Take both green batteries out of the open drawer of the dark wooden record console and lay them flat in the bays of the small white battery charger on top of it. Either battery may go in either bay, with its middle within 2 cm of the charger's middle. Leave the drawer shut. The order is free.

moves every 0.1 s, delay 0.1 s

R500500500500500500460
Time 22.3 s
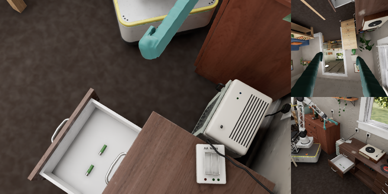C575 R483616321422507437560478423190e533517472

R499504499500501496460
R497510496499503491460
R494517494499505485500
R493524491499506479500
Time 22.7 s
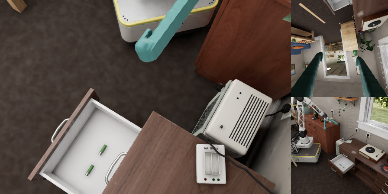C575 R482620319421516441553470421188e532517472

R494527490498506475460
R494527490497507474460
R493527490496507474460
R493528490495507474460
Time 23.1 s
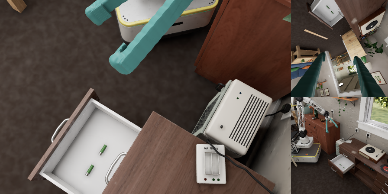C575 R479630316424538448532452418158e530517473

R493527490494507474460
R494527489494508475460
R494527489494508475460
R494528489494508476460
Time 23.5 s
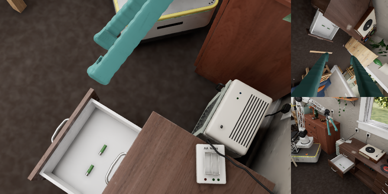C575 R476642311436560452501438421122e526517473

R493527490492509476460
R493529490492510476460
R493528489492510477460
R493529488491511478460
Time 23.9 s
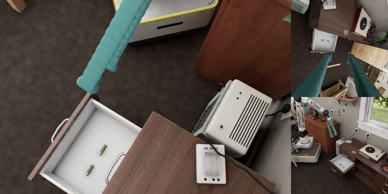C575 R473656306456576452463436433081e521517471

R493529489491512478460
R493529489490512478465
R493528489490513479500
R492530489490513480500
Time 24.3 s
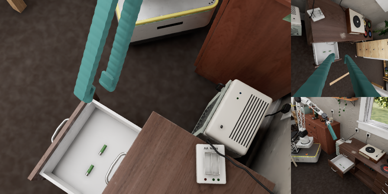C575 R470667301470580448435443450050e517518467

R492531488490514480500
R492530488489515481500
R492530487489516483500
R492531488490516484500
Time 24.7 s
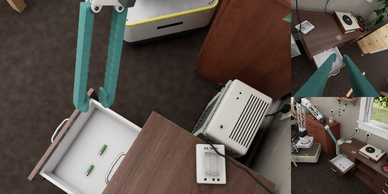C575 R467681296481578440412459475037e511520459

R493528489491515485500
R493525490492513488500
R493522491494512491500
R493522491494513492500
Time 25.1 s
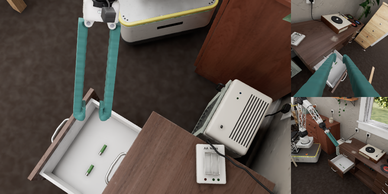C575 R463693291483574435403476499037e507523449

R492528489492516491500
R489535487491519491500
R489539484490521492500
R489541484490523494500
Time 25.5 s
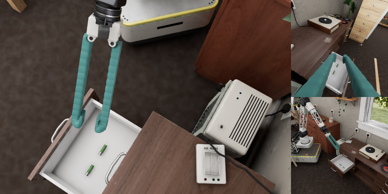C575 R459708285473567431405493530037e504531429

R489538485491521497500
R491530489493517499500
R495517494496510500500
hold
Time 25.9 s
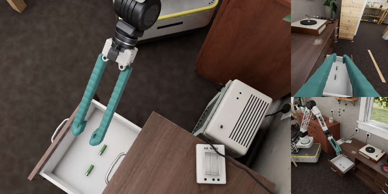C575 R455721280458562433415500553037e507541409

hold
R500500500
R500502500
R500510499
R501520499501500499500
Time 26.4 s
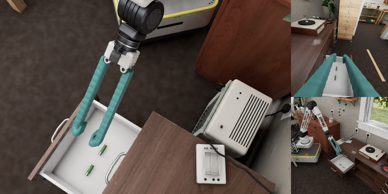C575 R455721280458561433415500553037e507542407

R501532499502500499500
R501541499502500499500
R501548498502500499500
R501549498502500498500
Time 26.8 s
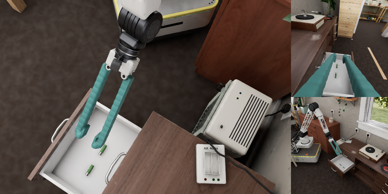C575 R455734279459563435415500553037e506549399

R501550498502500498500
R501550498503500498500
R501550498
R501549498502500499500
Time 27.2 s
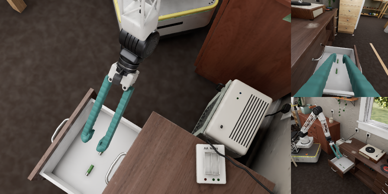C575 R455756278460567437415500553037e503562382

R502549499503500498500
R502546499
R501538499502499499500
R501528499
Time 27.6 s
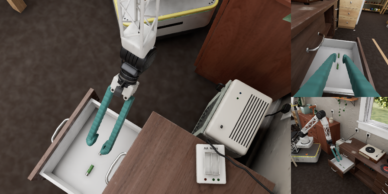C575 R456777278461569439416500554037e501577368

R500514499501500499500
R500506500
hold
hold
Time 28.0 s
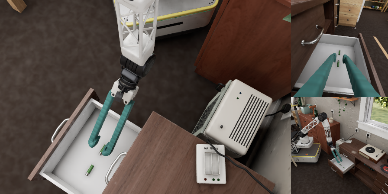C575 R456785277462571440415500553037e499583363

R498511496
R496523492
R495532489
R495532489
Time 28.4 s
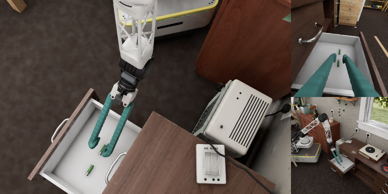C575 R455790276462571441415500553037e498588360

R496528494
R498519497
R500510499
hold
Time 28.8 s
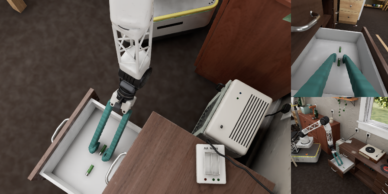C575 R453801273462571441416500553037e496599353

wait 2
R500501500500500500490
R500501500500500500490
R500501500500500500490
hold
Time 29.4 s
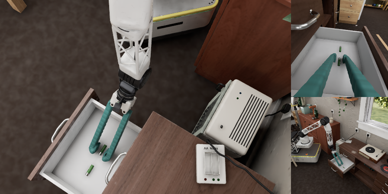C575 R454802272462571440415500553037e496599353

R499502501500500500474
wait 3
R500501500
hold
hold
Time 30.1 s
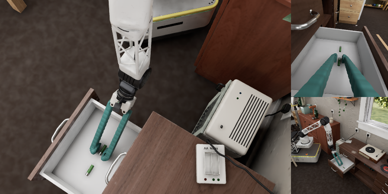C575 R454802272463571440415500553028e496599353

hold
hold
hold
hold
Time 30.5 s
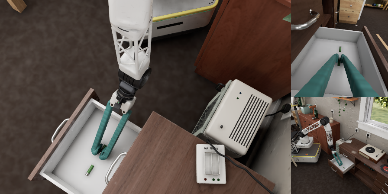C575 R453802273463571441415500553011e496599353

R500501500
R500501500499500500497
R500501500499500500497
hold
hold
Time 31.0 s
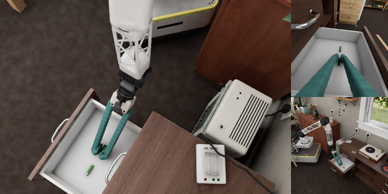C575 R454802273462571440415500553011e496600353

R500501500500500500497
R500501500500500500497
R500501500500500500497
R500501500500500500497
R500501500500500500497
R500499500500500500497
R500489500500500500497
R500476500500500500497
R501460500
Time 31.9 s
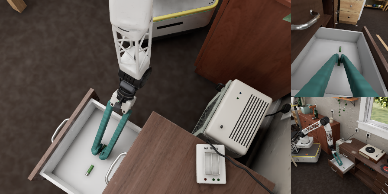C575 R454799273462571440415500553011e497595355

R501451501500500500497
R502446501500499500497
R503446502500499500497
R504445503499498500497
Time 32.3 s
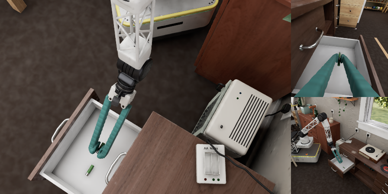C575 R454781273463570439415500552011e498581365

R506445504498497501497
R506445505498497501500
R506446505499497501500
R507446504499496500500
